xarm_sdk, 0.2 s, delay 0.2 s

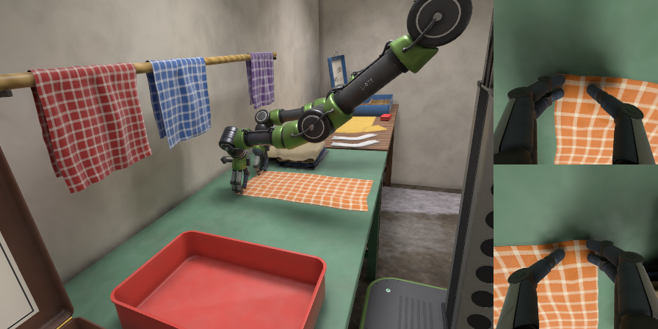R 721 -106 18, 5 -3 -100, 3 -100 3, 32, tips 0 -25 145, 12 24 146, -12 24 146. L 715 96 18, 6 2 -100, 2 -100 -2, 32, tips 0 25 145, 12 -24 146, -12 -25 146. Base. Camera 127 1087 521, 46 -82 -33, -89 -46 -10
right.set_servo_cartesian([721.3, -105.7, 17.6, 178.4, -3.1, 1.6])
right.set_gripper_position(215)
right.move_thumb(0.0, -25.0, 144.8)
right.move_index(11.5, 23.9, 146.2)
right.move_middle(-11.5, 24.3, 146.4)
left.set_servo_cartesian([715.5, 96.3, 17.5, -178.7, -3.4, 1.4])
left.set_gripper_position(219)
left.move_thumb(0.0, 25.2, 145.0)
left.move_index(11.5, -24.0, 146.4)
left.move_middle(-11.5, -24.6, 146.3)
base.move(0.0, 0.0, 0.0)

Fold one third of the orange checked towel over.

right.set_servo_cartesian([721.5, -103.6, 14.6, 178.3, -2.9, 1.6])
right.set_gripper_position(158)
right.move_thumb(0.0, -20.9, 145.1)
right.move_index(11.5, 19.9, 146.2)
right.move_middle(-11.5, 20.2, 146.4)
left.set_servo_cartesian([715.3, 94.7, 13.7, -178.5, -3.2, 1.4])
left.set_gripper_position(163)
left.move_thumb(0.0, 21.1, 144.9)
left.move_index(11.5, -20.0, 146.3)
left.move_middle(-11.5, -20.5, 146.2)
base.move(0.1, 0.0, 0.0)
